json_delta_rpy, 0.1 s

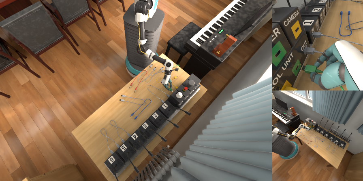R 511 -565 54, 65 -26 -72, -36 -93 1, 4, tips 16 34 124, 15 61 125, 7 45 63, -10 43 56, -22 42 51. Base. Camera 423 -1104 1199, -15 31 -94, 90 44 0

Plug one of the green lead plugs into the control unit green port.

{"arm": {"position": {"x": -7.7, "y": -1.2, "z": 11.0}, "rotation": {"roll": -0.5, "pitch": -0.4, "yaw": -1.0}, "grip": 0.00}}
